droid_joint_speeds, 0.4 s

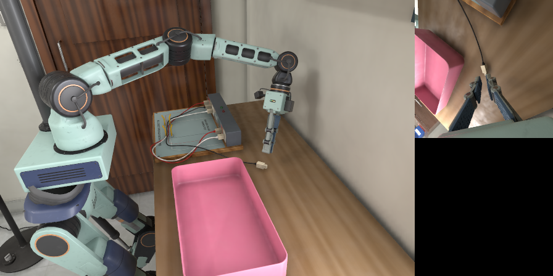R joints -32 79 -63 54 42 88 30, 603 13 75, -30 -32 -90, 60 67 -44, 15. Torso joints 356. Base. Camera 293 -805 621, 11 86 -50, 98 -17 -7

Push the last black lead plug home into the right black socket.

[0.00, 0.01, 0.01, 0.00, 0.00, -0.01, 0.00, 0.89, 0.000, 0.000, 0.000, 0.000]
